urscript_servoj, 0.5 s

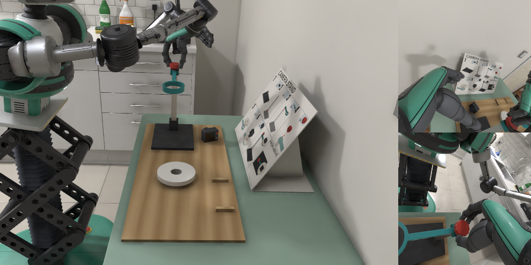R joints 103 -2 -75 45 123 -107 -88, 479 79 279, 0 0 -100, -83 56 0, 31, tips 15 24 124, 24 70 125, 6 70 125, -10 40 62, -21 40 56. L joints 45 41 6 94 87 -83 40, 555 265 330, -2 -89 -46, -100 0 5, 96, tips 15 12 123, 21 -106 124, 4 -106 125, -13 -107 122, -28 -104 102. Torso joints 239. Base. Camera 508 -1166 622, 5 90 -44, 100 -3 5
servoj([1.8048, -0.0333, -1.3140, 0.7897, 2.1393, -1.8603, -1.5319]) # right
rq_move(173) # right
set_thumb([0.015, 0.024, 0.124]) # right
set_index([0.024, 0.070, 0.125]) # right
set_middle([0.006, 0.070, 0.125]) # right
set_ring([-0.010, 0.040, 0.062]) # right
set_little([-0.021, 0.040, 0.056]) # right
servoj([0.7792, 0.7164, 0.0974, 1.6394, 1.5270, -1.4421, 0.6902]) # left
rq_move(0) # left
set_thumb([0.015, 0.012, 0.123]) # left
set_index([0.021, -0.106, 0.124]) # left
set_middle([0.004, -0.106, 0.125]) # left
set_ring([-0.013, -0.107, 0.122]) # left
set_little([-0.028, -0.104, 0.102]) # left
set_torso([0.239])
set_base([0.000, 0.000, 0.0000])

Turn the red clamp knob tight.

servoj([1.8210, 0.3535, -1.3961, 1.4316, 1.9872, -1.2396, -0.5428]) # right
rq_move(214) # right
set_thumb([0.017, 0.039, 0.120]) # right
set_index([0.023, 0.061, 0.124]) # right
set_middle([0.006, 0.061, 0.123]) # right
set_ring([-0.009, 0.041, 0.057]) # right
set_little([-0.021, 0.040, 0.052]) # right
servoj([0.7767, 0.7161, 0.0983, 1.6386, 1.5271, -1.4415, 0.6880]) # left
set_base([0.000, 0.000, -0.0004])
